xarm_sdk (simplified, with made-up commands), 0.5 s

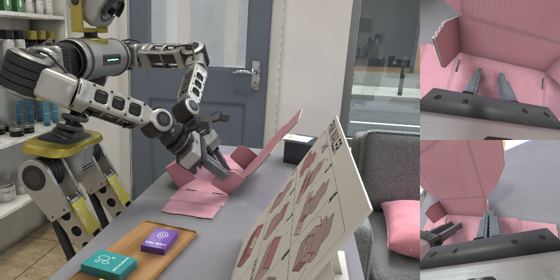R 527 -259 69, 68 38 -63, 29 -93 -24, 2. L 504 -99 18, 58 -1 -81, -2 -100 0, 36. Base. Camera 705 -1183 392, -22 94 -25, 97 23 3
right.set_servo_cartesian([527.1, -258.6, 69.1, -159.0, -47.8, 1.5])
right.set_gripper_position(12)
left.set_servo_cartesian([503.6, -99.2, 18.5, -179.9, -35.6, -1.4])
left.set_gripper_position(277)
base.move(0.0, 0.0, 0.0)

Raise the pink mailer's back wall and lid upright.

right.set_servo_cartesian([513.7, -261.3, 62.3, -156.6, -61.4, 4.2])
right.set_gripper_position(3)
left.set_servo_cartesian([503.5, -99.4, 13.5, -179.8, -35.1, -1.7])
left.set_gripper_position(278)
